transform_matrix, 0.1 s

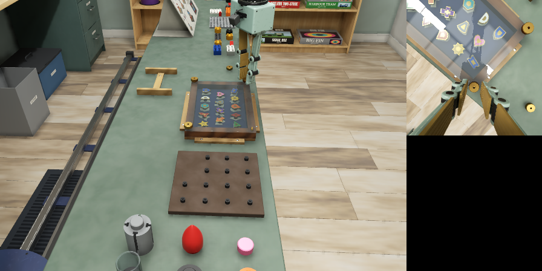R 978 -227 63, 0 0 -100, 24 97 0, 31. Base. Camera 124 -867 589, 57 57 -60, 70 -71 0
matrix: -0.971 0.237 0.003 0.978 0.237 0.971 0.004 -0.227 -0.003 0.004 -1.000 0.063; gripper: 0.031
base: 0.000 0.000 0.000

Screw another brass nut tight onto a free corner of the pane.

matrix: -1.000 0.017 0.003 0.978 0.017 1.000 0.004 -0.227 -0.003 0.004 -1.000 0.063
